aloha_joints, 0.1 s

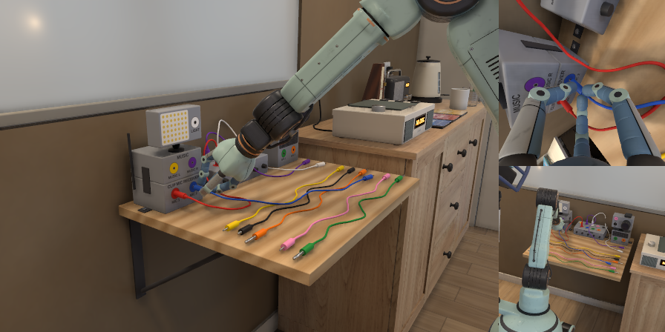R joints -15 13 108 90 -10 107, 621 132 46, 71 6 -70, -70 15 -69, 9, tips 0 -17 147, 8 5 144, -9 6 143. Torso joints 21. Base. Camera 17 776 348, 58 -77 -28, -80 -60 0
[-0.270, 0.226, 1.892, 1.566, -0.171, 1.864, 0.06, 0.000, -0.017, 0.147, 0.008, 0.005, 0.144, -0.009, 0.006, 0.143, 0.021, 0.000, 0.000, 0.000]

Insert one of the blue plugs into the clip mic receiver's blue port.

[-0.268, 0.238, 1.868, 1.624, -0.170, 1.802, 0.00, 0.000, -0.017, 0.147, 0.001, 0.002, 0.139, -0.003, 0.003, 0.140, 0.021, 0.000, 0.000, 0.000]
